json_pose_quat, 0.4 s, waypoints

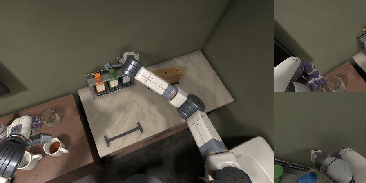R 720 -144 220, 10 -5 -99, 92 -38 11, 0, tips 52 84 87, 17 89 128, 3 80 122, -15 95 120, -37 95 102. L 500 300 347, 7 -11 -99, -100 0 -7, 24, tips 15 -27 124, 21 -66 126, 4 -66 125, -13 -67 121, -28 -69 110. Camera 219 86 1055, 37 -24 -90, -39 -92 8
{"right": {"position": [0.720, -0.144, 0.220], "rotation": [0.047, 0.830, 0.555, 0.026], "gripper": 0.000, "thumb": [0.052, 0.084, 0.087], "index": [0.017, 0.089, 0.128], "middle": [0.003, 0.080, 0.122], "ring": [-0.015, 0.095, 0.120], "little": [-0.037, 0.095, 0.102]}, "left": {"position": [0.500, 0.300, 0.347], "rotation": [0.014, 0.704, -0.707, 0.066], "gripper": 0.024, "thumb": [0.015, -0.027, 0.124], "index": [0.021, -0.066, 0.126], "middle": [0.004, -0.066, 0.125], "ring": [-0.013, -0.067, 0.121], "little": [-0.028, -0.069, 0.110]}}

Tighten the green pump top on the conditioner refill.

{"right": {"position": [0.719, -0.143, 0.221], "rotation": [0.048, 0.829, 0.556, 0.026], "thumb": [0.023, 0.046, 0.081], "index": [0.016, 0.052, 0.126], "middle": [0.006, 0.044, 0.074], "ring": [-0.010, 0.040, 0.071], "little": [-0.022, 0.038, 0.061]}, "left": {"position": [0.499, 0.300, 0.347], "index": [0.021, -0.067, 0.126], "little": [-0.027, -0.069, 0.110]}}
